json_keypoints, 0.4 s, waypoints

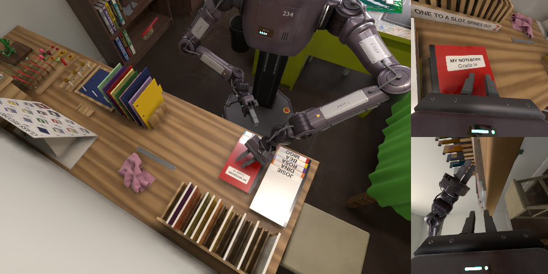R 398 43 20, 78 62 0, 0 0 -100, 20. L 606 47 43, 48 -54 -69, -41 -84 36, 24. Base. Camera 929 99 950, -37 -23 -90, -40 92 -8
{"right": {"points": [304.0, -32.0, 19.3, 397.7, 42.8, 39.3, 397.7, 43.0, -0.2]}, "left": {"points": [548.6, 112.0, 126.0, 597.2, 29.0, 50.8, 615.3, 66.0, 34.8]}, "base": [0.0, 0.0, 0.000]}

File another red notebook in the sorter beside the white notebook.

{"right": {"points": [316.6, -19.7, 18.6, 410.3, 55.2, 38.5, 410.3, 55.3, -1.0]}, "left": {"points": [505.2, 117.1, 122.3, 553.7, 34.2, 47.1, 571.9, 71.3, 31.0]}, "base": [0.0, 0.1, 0.000]}
